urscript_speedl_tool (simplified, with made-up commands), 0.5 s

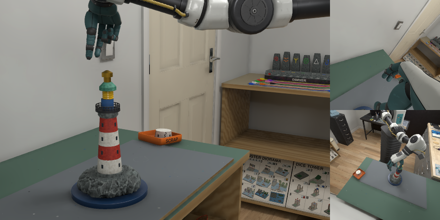R -174 87 992, -18 98 0, -1 0 100, 57, tips 15 11 124, 24 83 125, 7 83 125, -10 40 66, -22 39 59. Base. Camera 1268, 0 22 97, 100 -1 0

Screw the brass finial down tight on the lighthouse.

speedl(in_tool([0.027, 0.048, 0.013, 0.01, 0.11, 0.00]), a=5)
rq_move(104)
set_thumb([0.000, 0.000, 0.000])
set_index([0.000, 0.000, 0.000])
set_middle([0.000, 0.000, 0.000])
set_ring([0.000, 0.000, 0.000])
set_little([0.000, 0.000, 0.000])
set_base([0.000, 0.000, 0.000])
